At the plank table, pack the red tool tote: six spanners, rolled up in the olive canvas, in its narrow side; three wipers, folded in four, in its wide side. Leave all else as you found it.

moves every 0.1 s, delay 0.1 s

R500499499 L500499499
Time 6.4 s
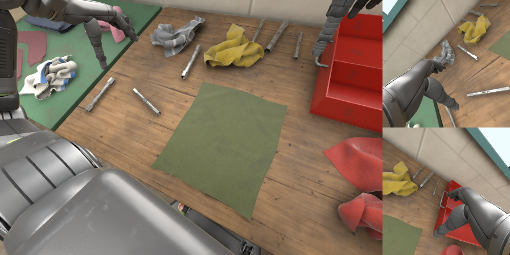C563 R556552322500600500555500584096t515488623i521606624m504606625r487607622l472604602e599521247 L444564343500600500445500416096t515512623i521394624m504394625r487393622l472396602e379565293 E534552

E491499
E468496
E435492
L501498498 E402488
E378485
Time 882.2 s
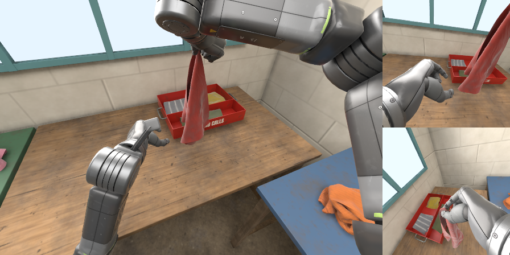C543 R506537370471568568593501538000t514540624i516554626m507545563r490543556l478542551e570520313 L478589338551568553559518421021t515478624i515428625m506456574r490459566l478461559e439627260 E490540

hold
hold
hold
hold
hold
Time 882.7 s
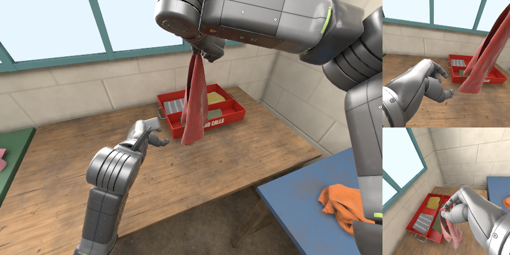C543 R506537370471568568593501538000t514540624i516554626m507545563r490543556l478542551e570520313 L478589338551568553559518421021t515478624i515428625m506456574r490459566l478461559e439627260 E490540

hold
hold
hold
hold
hold
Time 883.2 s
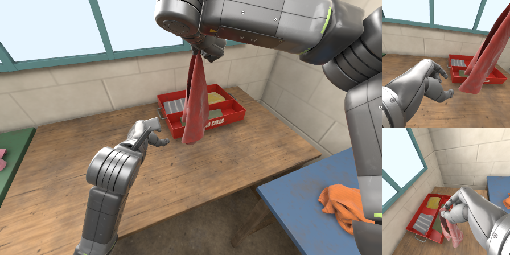C543 R506537370471568568593501538000t514540624i516554626m507545563r490543556l478542551e570520313 L478589338551568553559518421021t515478624i515428625m506456574r490459566l478461559e439627260 E490540

hold
Le495499502
Le476492509
Le457484516
Le451477519
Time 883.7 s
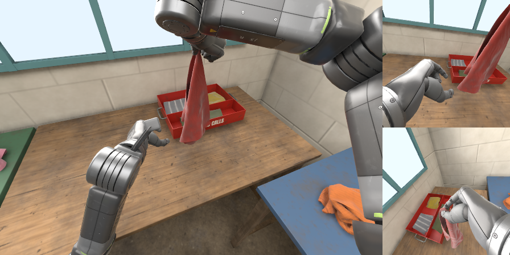C543 R506537370471568568593501538000t514540624i516554626m507545563r490543556l478542551e570520313 L478589338551568553559518421021t515478624i515428625m506456574r490459566l478461559e435626262 E490540

R499499499 L499499499e452473519
Le456469518
Le459466517
Le462463517
Le466461516
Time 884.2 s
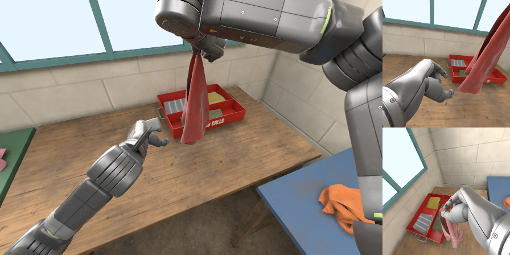C543 R506537370471568568593501538000t514540624i516554626m507545563r490543556l478542551e570520312 L478589338550568553559518421021t515478624i515428625m506456574r490459566l478461559e412612271 E490540

Le470459514
Le474457513
Le477456512
Le481456511
Le484455510
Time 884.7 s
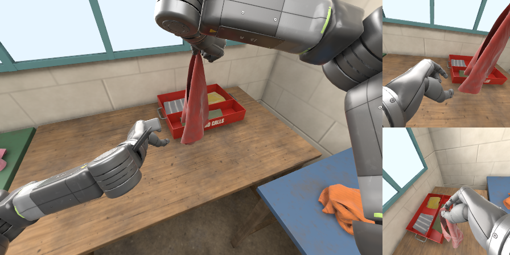C543 R506537370472568568593501538000t514540624i516554626m507545563r490543556l478542551e570520312 L478589337550568553559518421021t515478624i515428625m506456574r490459566l478461559e397590279 E490540

Le487455509
Le492453509
Le494454507
Le497470504
hold
